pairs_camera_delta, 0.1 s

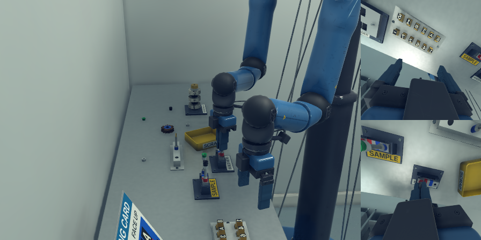R 142 88 1345, 1 91 42, -43 -37 82, 7. L 184 183 995, 2 91 42, -33 -39 86, 94. Base. Camera 735, -2 -91 -42

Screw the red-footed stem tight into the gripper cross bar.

R: position x=+0 y=+1 z=+0 rotation rx=+0.6 ry=+25.1 rz=+11.3 grip=-7 | base forward=+0 left=+0 turn_left=+0.0
